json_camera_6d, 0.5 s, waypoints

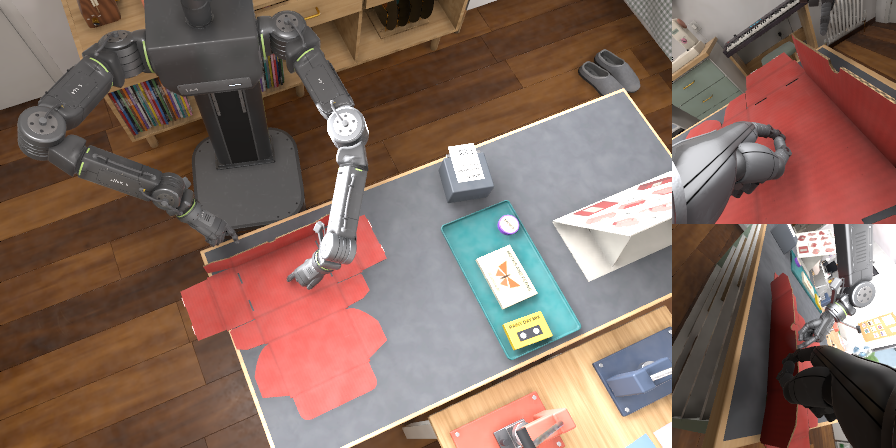R -314 44 1435, -9 64 76, 98 18 -4, 0, tips 27 66 79, 24 92 102, 4 34 54, -8 32 50, -19 31 46. L -76 130 1474, 4 16 99, 83 -56 6, 0, tips 28 -66 79, 24 -92 102, 5 -34 54, -9 -32 49, -19 -31 46. Base. Camera 1440, 3 -36 -93
{"right": {"position": [-0.314, 0.044, 1.435], "rotation": [0.165, -0.747, 0.644, 0.982, 0.183, -0.038], "gripper": 0.000, "thumb": [0.027, 0.066, 0.079], "index": [0.024, 0.092, 0.102], "middle": [0.004, 0.034, 0.054], "ring": [-0.008, 0.032, 0.050], "little": [-0.019, 0.031, 0.046]}, "left": {"position": [-0.076, 0.130, 1.474], "rotation": [-0.560, -0.815, 0.149, 0.828, -0.558, 0.058], "gripper": 0.000, "thumb": [0.028, -0.066, 0.079], "index": [0.024, -0.092, 0.102], "middle": [0.005, -0.034, 0.054], "ring": [-0.009, -0.032, 0.049], "little": [-0.019, -0.031, 0.046]}, "base": [0.000, 0.000, 0.000]}

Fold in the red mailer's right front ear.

{"right": {"position": [-0.340, 0.049, 1.446], "rotation": [0.576, -0.748, 0.331, 0.817, 0.514, -0.260], "gripper": 0.000, "thumb": [0.028, 0.066, 0.080], "index": [0.025, 0.092, 0.102], "middle": [0.004, 0.034, 0.054], "ring": [-0.008, 0.031, 0.049], "little": [-0.018, 0.032, 0.046]}, "left": {"position": [-0.074, 0.132, 1.482], "rotation": [-0.565, -0.811, 0.151, 0.822, -0.568, 0.027], "gripper": 0.000, "thumb": [0.028, -0.066, 0.079], "index": [0.022, -0.087, 0.104], "middle": [0.005, -0.034, 0.054], "ring": [-0.009, -0.032, 0.050], "little": [-0.018, -0.031, 0.046]}, "base": [0.000, 0.000, 0.000]}
